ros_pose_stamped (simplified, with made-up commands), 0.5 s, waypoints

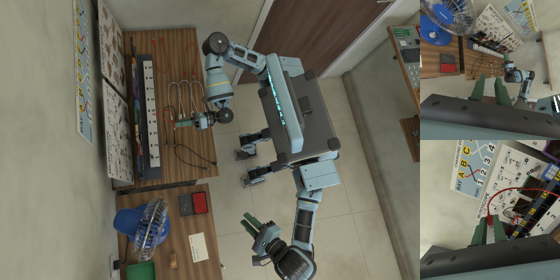R 585 -97 272, 100 -2 -3, -4 -57 -82, 15. L 430 344 430, 39 -75 -53, -35 -66 67, 22. Base. Camera 669 304 1436, -17 -25 -95, -97 22 11
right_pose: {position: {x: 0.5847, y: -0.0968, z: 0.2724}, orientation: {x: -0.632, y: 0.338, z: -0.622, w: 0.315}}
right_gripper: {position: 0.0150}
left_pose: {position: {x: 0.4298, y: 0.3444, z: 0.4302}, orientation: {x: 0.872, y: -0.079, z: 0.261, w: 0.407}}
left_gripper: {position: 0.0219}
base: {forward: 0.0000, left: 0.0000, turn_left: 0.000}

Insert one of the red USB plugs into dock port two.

right_pose: {position: {x: 0.6275, y: -0.0852, z: 0.1730}, orientation: {x: -0.741, y: 0.126, z: -0.657, w: 0.062}}
right_gripper: {position: 0.0000}
left_pose: {position: {x: 0.4297, y: 0.3450, z: 0.4301}, orientation: {x: 0.872, y: -0.079, z: 0.261, w: 0.407}}
base: {forward: -0.0002, left: -0.0003, turn_left: 0.000}
